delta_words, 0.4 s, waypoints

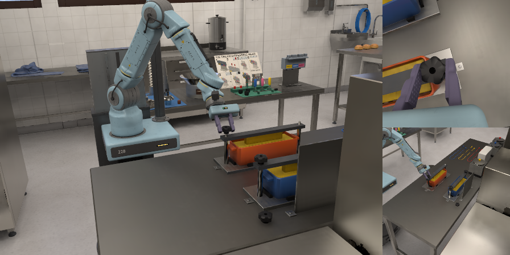R 89 388 1089, 15 68 -71, -98 0 -20, 34. Base. Camera 533, -1 33 94, 100 4 0

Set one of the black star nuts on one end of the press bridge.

R down 7 tipaway 0 close 34
